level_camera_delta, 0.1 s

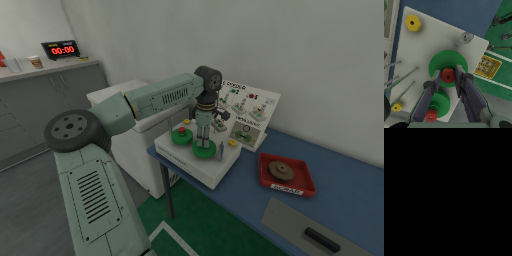R 50 406 471, 1 100 0, -32 0 -95, 30. Base. Camera 513, 0 59 80, 100 0 0

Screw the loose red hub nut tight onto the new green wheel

R500500499500563501490 B500500500
